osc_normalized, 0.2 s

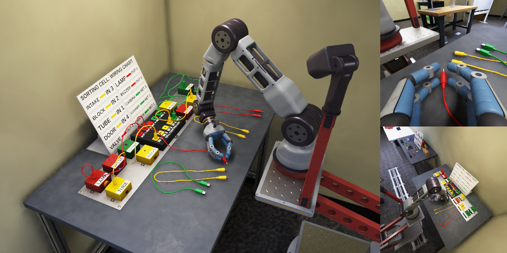R 582 65 27, -65 63 -43, 70 72 0, 13, tips 18 -14 147, 18 15 146, -18 15 147, -18 -16 147. Base. Camera 270 1028 930, 35 -72 -60, -91 -42 -2

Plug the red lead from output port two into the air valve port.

[0.000, 0.000, 0.000, 0.000, 0.000, 0.000, 0.93, 0.000, 0.020, 0.000, 0.000, -0.018, 0.000, 0.000, -0.013, 0.001, 0.000, 0.011, 0.003, 0.000, 0.000, 0.000]
